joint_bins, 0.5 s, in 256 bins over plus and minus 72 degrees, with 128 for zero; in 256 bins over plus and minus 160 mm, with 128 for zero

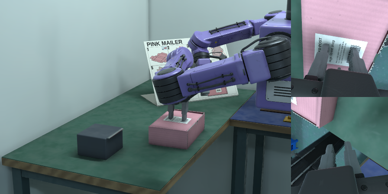R joints 93 73 75 112 -35 -90 29, 398 -237 122, -27 45 -85, 42 -74 -53, 20. L joints 71 15 96 95 -73 -112 27, 438 -35 78, 3 -1 -100, -100 -2 -3, 39. Torso joints 804. Base. Camera -120 1537 632, 38 -88 -28, -92 -40 -1

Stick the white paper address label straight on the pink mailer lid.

128 129 128 129 128 128 129 54 138 134 132 137 144 119 139 107 128 128 128 128
